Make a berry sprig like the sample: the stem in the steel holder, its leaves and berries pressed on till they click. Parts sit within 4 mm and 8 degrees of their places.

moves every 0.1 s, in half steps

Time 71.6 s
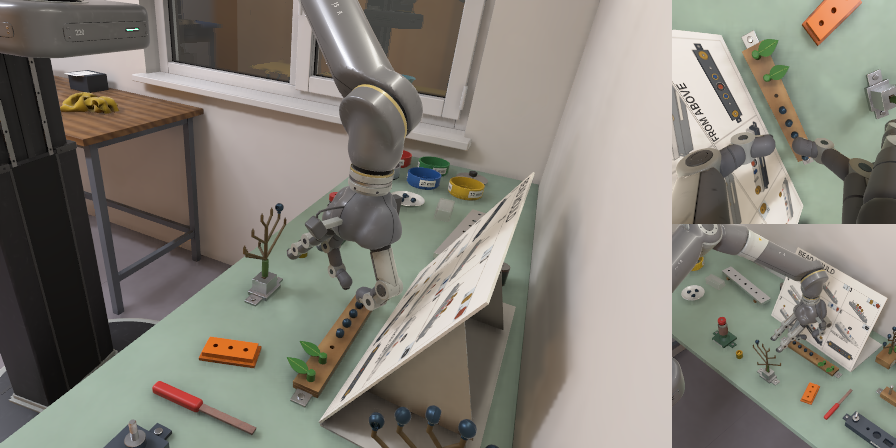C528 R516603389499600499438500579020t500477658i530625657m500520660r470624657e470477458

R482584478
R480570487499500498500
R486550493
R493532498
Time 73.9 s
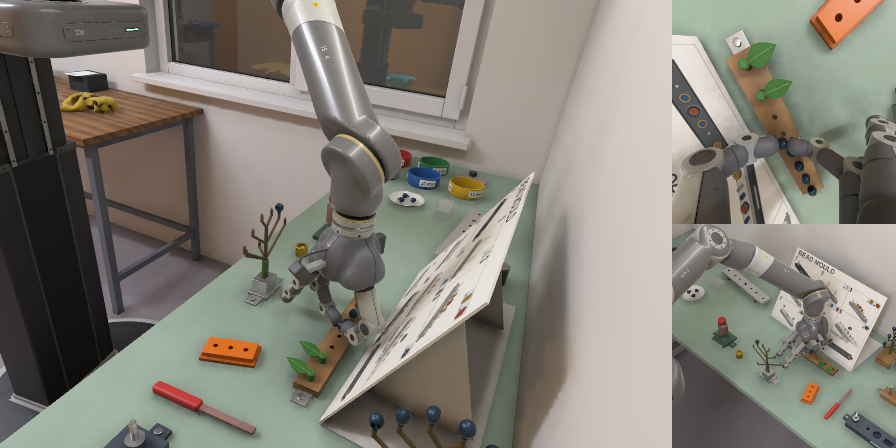C528 R513614387500600500439501579010t500481657i530610669m500514660r470611668e470487453

R507432513i500496503r500492505
R505410517i500495503r500492505
R498396525i500495503r500492504
R487394528i500500499r500494503
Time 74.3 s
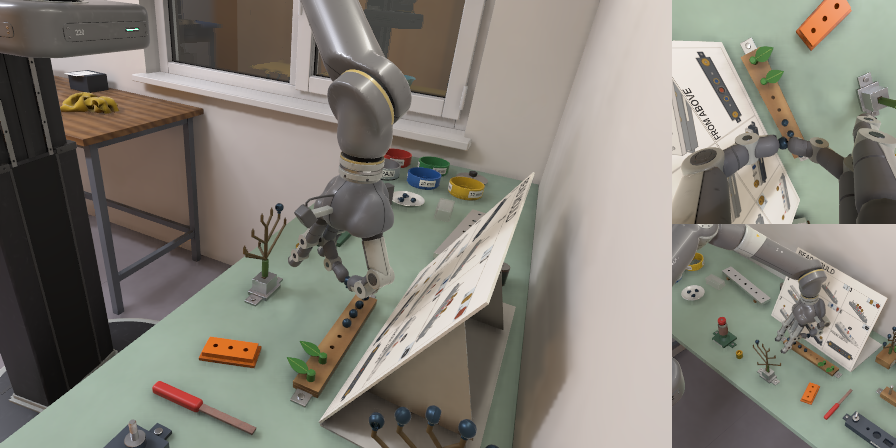C528 R513594391501600499439501579009t500482658i530599675m500514660r470601674e469472460

R473402532502500501500
R458410536r500496502e478422551
R438426541
R418448542
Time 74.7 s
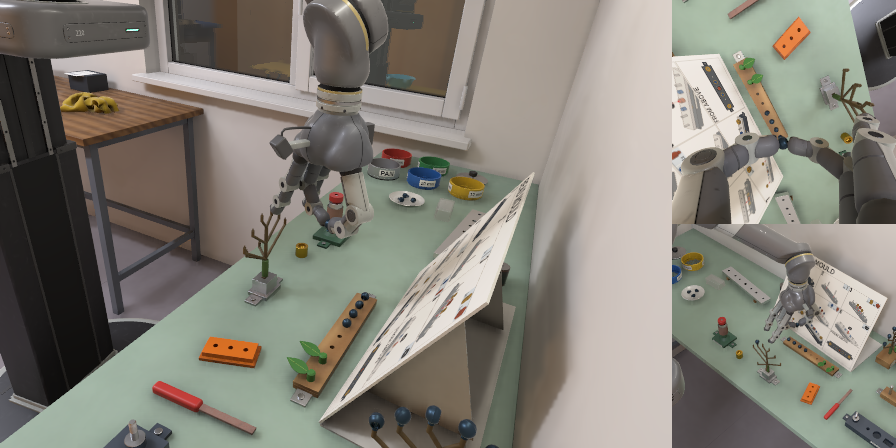C528 R502576400501600500439501579009t500482658i530601675m500514660r470597676e464454471

R407474539r500497501
R400500535
R406520529502498501500
R423532522
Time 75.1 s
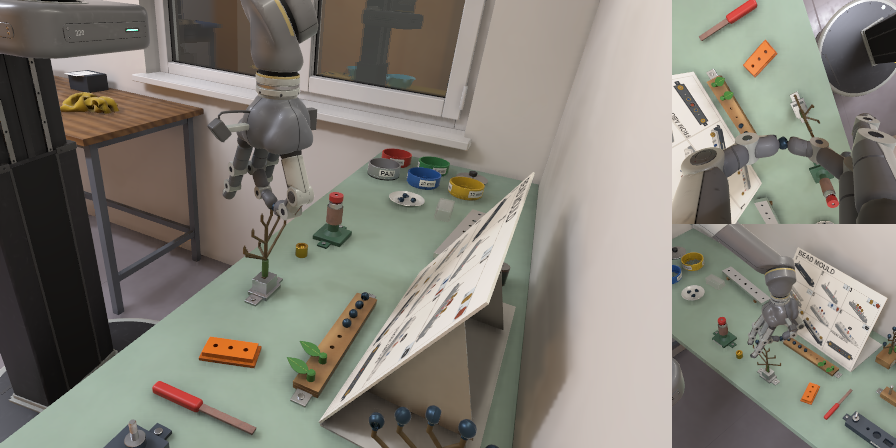C528 R481577407501600501438500579009t500482658i530601674m500514660r470594676e459444478

R443532513501500502500
R462526506
R480520503e506512500
R492514500e507514502
